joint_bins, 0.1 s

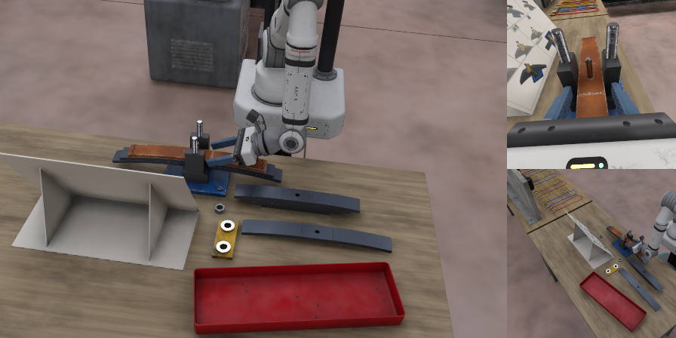R joints -9 35 135 -76 68 -10, 412 -148 87, -1 -92 -40, -100 1 0, 62. Torso joints 480. Base. Camera 1531 17 1059, -74 -4 -67, -10 99 6

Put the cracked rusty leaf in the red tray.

128 128 128 128 128 128 50 128 128 128 128
